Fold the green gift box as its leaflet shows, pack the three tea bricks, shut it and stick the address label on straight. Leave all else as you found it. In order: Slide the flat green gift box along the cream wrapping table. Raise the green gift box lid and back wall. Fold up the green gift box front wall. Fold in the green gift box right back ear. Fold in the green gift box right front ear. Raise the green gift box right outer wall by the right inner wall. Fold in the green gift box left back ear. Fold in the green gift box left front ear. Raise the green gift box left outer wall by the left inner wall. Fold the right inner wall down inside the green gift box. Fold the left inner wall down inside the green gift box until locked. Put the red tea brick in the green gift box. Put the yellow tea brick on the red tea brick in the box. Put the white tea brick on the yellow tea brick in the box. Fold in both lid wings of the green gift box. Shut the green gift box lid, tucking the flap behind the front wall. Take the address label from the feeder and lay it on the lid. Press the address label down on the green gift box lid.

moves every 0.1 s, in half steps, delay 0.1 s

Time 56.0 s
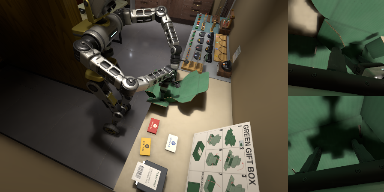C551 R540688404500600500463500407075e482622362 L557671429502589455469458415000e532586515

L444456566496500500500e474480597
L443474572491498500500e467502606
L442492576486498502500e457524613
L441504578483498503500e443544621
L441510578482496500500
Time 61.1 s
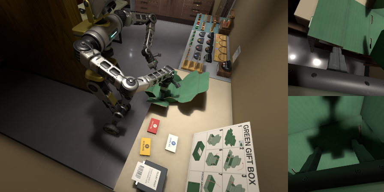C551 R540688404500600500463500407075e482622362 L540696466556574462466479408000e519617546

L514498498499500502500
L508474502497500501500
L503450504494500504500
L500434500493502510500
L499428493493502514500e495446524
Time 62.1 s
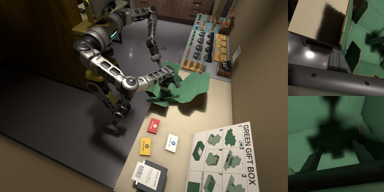C551 R540688405501600500462500408075e482622362 L540672458541580455468467411000e521599547

L486476448502504510500
L491486464502504505500
L501500498500500500500
L512512530496498494500e482504531
L513530563496496489500
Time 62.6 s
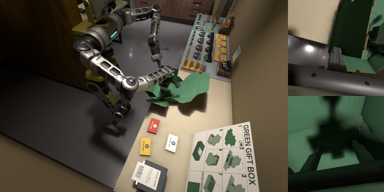C551 R540688405501600500462500407075e482622363 L538668450535582456467466412000e525597541

L506542577499496488500
L481532569508500502500
L463508546517506515500
L464472509525508522500
L475446478529508523500e540436448
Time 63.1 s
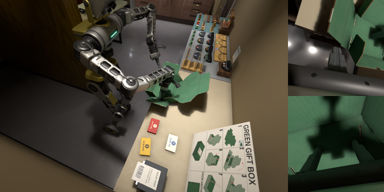C551 R540688405501600500462500407075e482622362 L535674467534586461467472410000e517597553

L493436452528508525500e551428421
L509440437524506523500e549434408
L513454444519504521500
L510468458512502515500
L507484477506502510500
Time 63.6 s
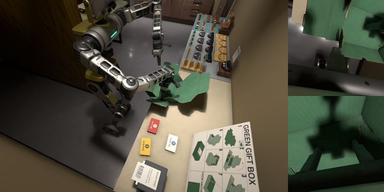C551 R540688405501600500462500407075e483622363 L534659454514597479466485407000e527582532

hold
hold
L500502500
L501502498500500500510
L504500497501508498507
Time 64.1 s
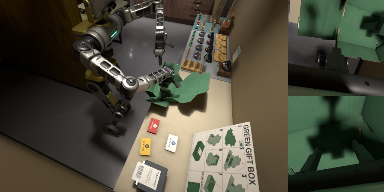C551 R540688405501600500462500407075e482622362 L535657452511598481466486407002e528582531

L509498496503516499512
L515496492504526500500
L521494490505534498520
L521494490505538498500
L519494489507538499510
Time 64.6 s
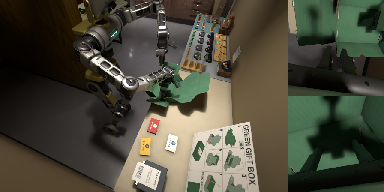C551 R540688405501600500462500407075e482622362 L538656450508598482443490419024e528582529

L520494488507538499500
L522492488505538498510e505494482
L522494488505538498500
L521494490505536498510
L521496490505536498500
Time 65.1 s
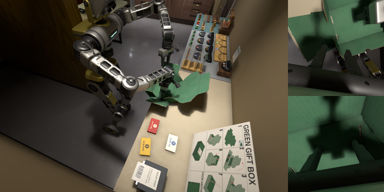C551 R540688405501600500462500407075e482622363 L544654447504599486418495444054e530582523

L521498490505538498510
L521500490507538499500
L522502488507538499510
L522506488505538498500
L521510490505538498509e505504478
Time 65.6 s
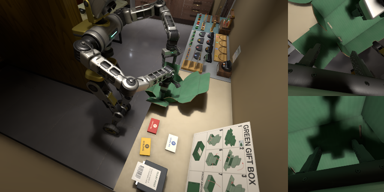C551 R540688405501600500462500407075e482622363 L549654444501600491404498473073e531584519

L521512490505536498500e505504473
L522514488505536498510e505508473
L522518491507538499500
L522518491507538499510
L521520490505538498500
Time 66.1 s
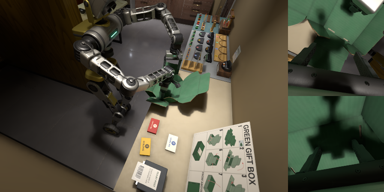C551 R540688405501600500462500407075e482622362 L555658442499600497401500512102e533587510

L521522490504536500504
L517530493507528508500
L512538495510518516500
L506536496509508518500
L501526498505502516500
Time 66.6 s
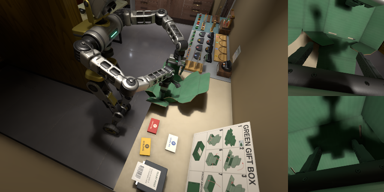C551 R540688405501600500462500407075e482622362 L558666440490599504406489533106e533594500

L500514500
L500506500501500503500
L488506505
L475504510e501486516
L467506512e501486521
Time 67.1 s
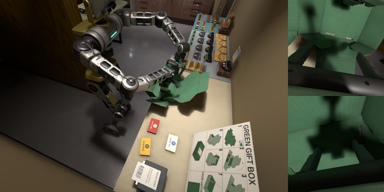C551 R540688405501600500462500407075e482622362 L556667441487599505407486533106e533594501

L463508515503500504500
L463512515
L467516512500500500500
L480522508496500491500
L492524503493500483493
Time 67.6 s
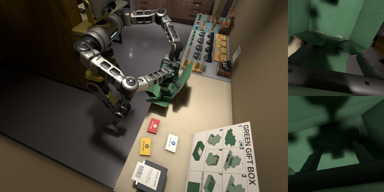C551 R540688405501600500462500407075e482622362 L548668444489599505407488533106e533593506

L496520494
L499516484499498497491
L500518478
L499518475499498497496
L500520473497500496500
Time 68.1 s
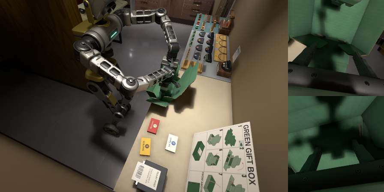C551 R540688405501600500462500407075e482622362 L548669440497600502405496532085e533593505

R496510498 L503520472497500496500
R496492498 L503522477499500497500
R496464498 L503522481499500497500
R501426498e505460487
R501404498500500500489e505450485
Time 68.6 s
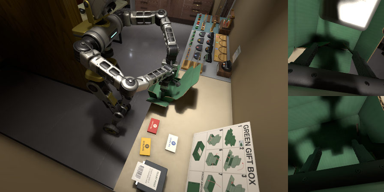C551 R539680404500600500463500407075e483618360 L548670433502600499406502533085e533593501

R493404487500500496500e493454470
R481416470501500489476e475462452
R471434447501502480500
R460450428501502471476
R456456419501502467500
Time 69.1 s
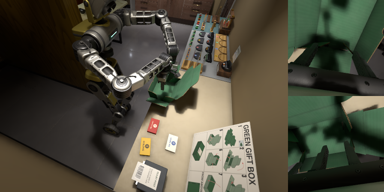C551 R533659394516599500462506408015e471609345 L548670433502600499406502533085e533593501

R456458419501502467485
R460470419505504469500
R467486414508506471500 L502518505
R476504410513506471500
R486518408518506469500
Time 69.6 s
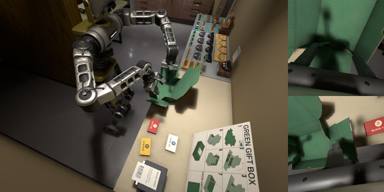C551 R522652371545589504463523410000e437607328 L548670433502600499406502533085e533593501

R489524407520506470500
R490528410520506470500
R497538431517506475500
R503554459512506481500
R510576498507504490500
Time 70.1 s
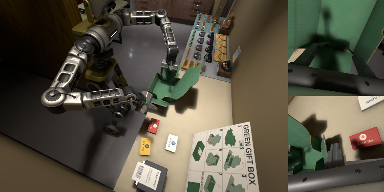C551 R519660352565574513466545417000e415605327 L548670433502600499406502533085e533593501

R515588528e533530501
R518574540
R516546535
R510524521
hold
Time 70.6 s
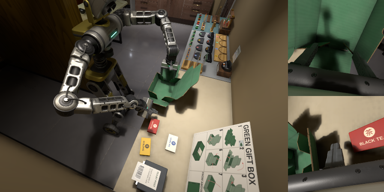C551 R522678358568572514467547418000e422612328 L548670433502600499406502533085e533593501

hold
hold
R505488507495500502500
R510472516491498504500
R517456529486498506500
R521448538480500508510
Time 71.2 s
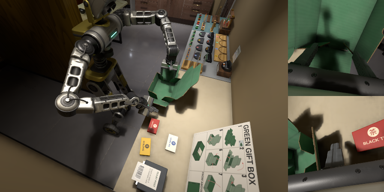C551 R524673361566574511466543416000e425612328 L548670433502600499406502533085e533593501

R525446544475500510506
R527450545471500512504
R529456548470500512500
R531464554470500512513
R533472559471500512500
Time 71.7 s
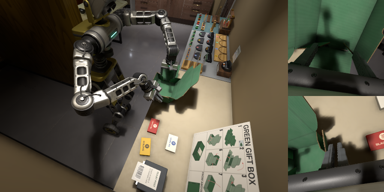C551 R530659373559581492464517408021e447614332 L548670433502600499406502533085e533593501

R533478559475502510508e602496547 L501516507503498504490
R527488549484502505500 L501518507
R520496537 L498520508504496506471
R511500519499500502500 L496522507504494509500
L494520504504494513485
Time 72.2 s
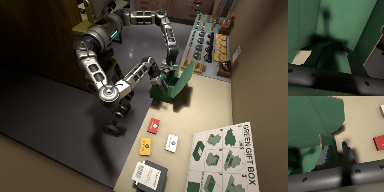C551 R537655386553582478462500407029e464614341 L548672434500600500405500532051e533594500

L493524505508492520500
L494520504510492521496
R501502503 L496520504509494518500
L494520504506496514500
hold
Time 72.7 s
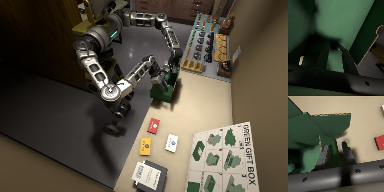C551 R537655386553582478462500407029e465614341 L547674434485599506405484526031e533598495

L496518504502498505500
hold
hold
R504506504500498500511
R508512511500498500534
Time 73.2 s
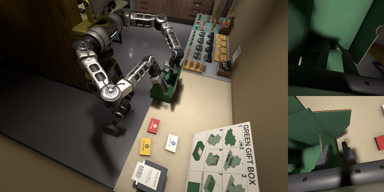C551 R537656387553582478463500407037e465614341 L547674434484598507405482525031e533599495

R513528518500498500500
R515542523500498500503
R512556520
R512562513500500500496
R513564505e502522510
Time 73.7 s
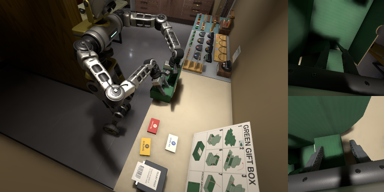C551 R540665392554582479464500407066e467619345 L547674434484598507405482525031e533599495

R514558498500500500488
R515552492
R513550488499500502495
R506540487
R501526489500500500489
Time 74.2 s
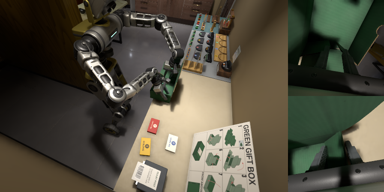C551 R543680390554582479464500407046e467625347 L547673434484598507405482525031e533599495

R499512488
R497504487500502500481
R496502485
R497500487499500502490
R497500487499500502490
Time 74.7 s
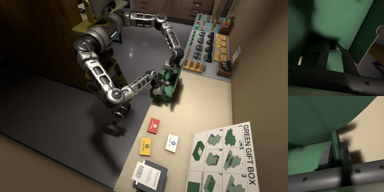C551 R542681388554582480464501407017e465626346 L547673434484598507405482525031e533599495

R499498488499500502492
R498496490499500502492
hold
hold
hold
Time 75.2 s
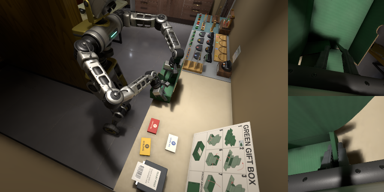C551 R542681387554582480464501407011e464626345 L547673434484598507405482525031e533599495

R502498496497500501496
hold
hold
hold
R503498499500500500500
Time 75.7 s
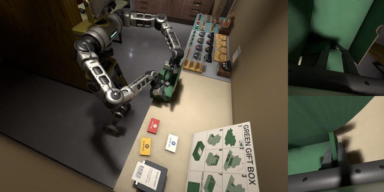C551 R542681387553582479464500407009e465626345 L547673434484598507405482525031e533599495

hold
hold
hold
hold
hold
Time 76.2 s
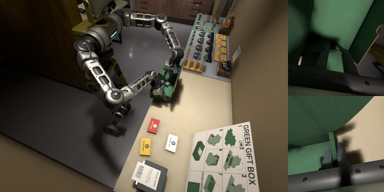C551 R542681387553582479464500407009e465626346 L547673434484598507405482525031e533599495

R503498499
hold
hold
hold
R501506498
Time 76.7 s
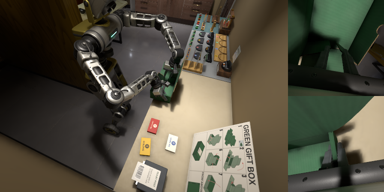C551 R542681387553582479464500407009e465625346 L547673434483598506405482525031e533599495

R500514500
R500522500
R500532500
R500544500
R500552500e501514507
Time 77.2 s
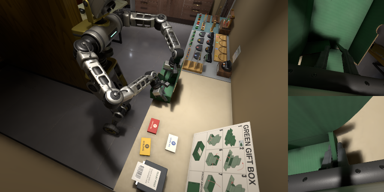C551 R542682387555581479464500407009e464627346 L547673434484598506405483525031e533599495

R499554502e501512507
R497552501
hold
R497550501
hold
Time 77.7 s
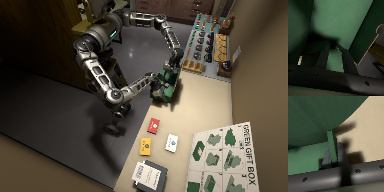C551 R543684387555581479464500407009e465627346 L547673434484599506405483525031e533599495

hold
hold
hold
hold
hold
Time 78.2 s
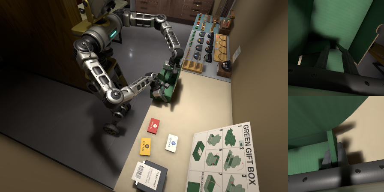C551 R542684387554581479463500407009e465627346 L547673434484599507405483525031e533599495

hold
hold
hold
hold
R498548499
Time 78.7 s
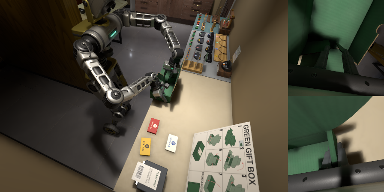C551 R542684387554581479463500407009e465627346 L547673434484598507405483525031e533599495

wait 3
R498554499
R498558499
R498558499
hold
hold
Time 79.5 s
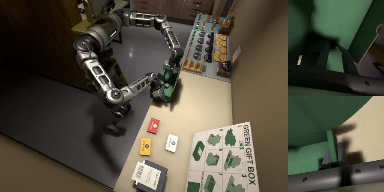C551 R542685387554581479463500407009e465627346 L547673434484599507405483525031e533599495

R498564499
R498570499
R505506498 L506506496502500501500
hold
L504506500499500502500
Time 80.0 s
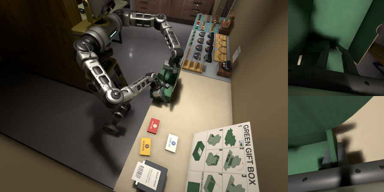C551 R543685386551583480464500407009e465627346 L548673434485599507405483525031e533598495

R500506500498500495500
hold
hold
hold
R500506500
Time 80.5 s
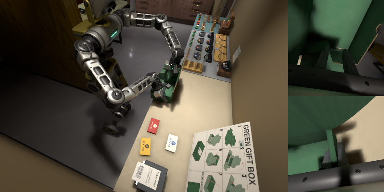C551 R543685386552583480464500407009e465627346 L548673434484599507405483526031e533598495

hold
R500512500
R500518500
R500528500
R500536500
R500544500
R500550500
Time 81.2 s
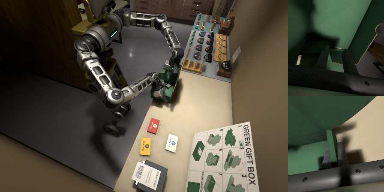C551 R543685386552583480464500407009e465627347 L547673434484599507405483526031e533598495

hold
R498550499
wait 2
R498546499
R498540499 L505502498
R498530499 L505492498
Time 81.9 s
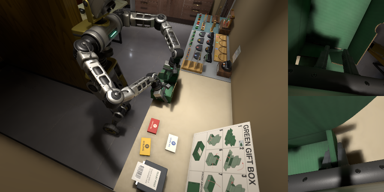C551 R543685386553583480464500407009e465627347 L547673434484598507405483526031e533599495

R498520499 L503480499
R498516499 L495464509
R500512500 L487452522500498500500
R500510500 L480450535498494499500
L478458543496490500496
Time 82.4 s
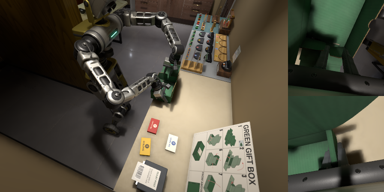C551 R543685386553583480464500407009e465627347 L545664438484599506404483524031e533593503

L491476540490480502500e497480563
L507494530487472503500
L517502524486468502500
L520502523485468499495
L519502525485468499500
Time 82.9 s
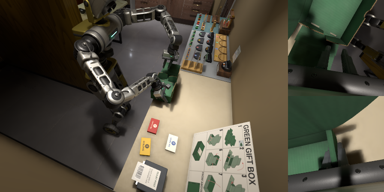C551 R543685386553583480464500407009e465627347 L545660446484598494401484507027e532590517

R498510499 L519502525486466502500
L519500525486466502500
L519500525485468499496
L519500525485468499500
L520500526485468499497e478500547
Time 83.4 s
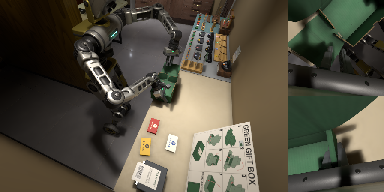C551 R543685386553583480464500407009e465627347 L551660454490596473405483475018e528593535

Re500500500 L520500526485468499500
L521500524484466501500
L522500527484466501500
L520500526485468499495
L520498526485468499500
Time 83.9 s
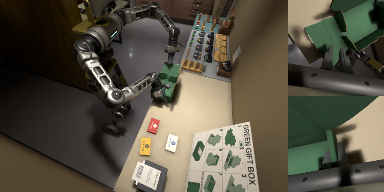C551 R543685386552583480464500407009e465627346 L557659461501590457417477449010e521594547

L522500527484468501500
L522500527485468499500
L522498527487466500497
L521498529486466502500
L521500529484468501500
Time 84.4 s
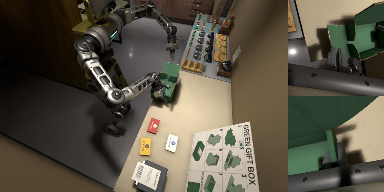C551 R543685386552583480464500407009e465627346 L562659468514584448434469432005e515596555

L523500530485468499500
L524498528485468499497
L522498527485468499500
L520504526487468500500
L513524513489474499500
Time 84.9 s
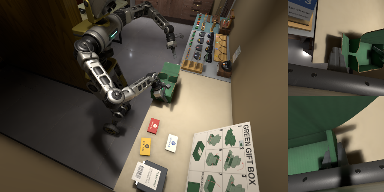C551 R543685386552583480464500407009e465627346 L568658476533575443460457419000e507598563

L504548496493482501500
L494572477496492500500
L488582467e531524471
L485566463
L488542465
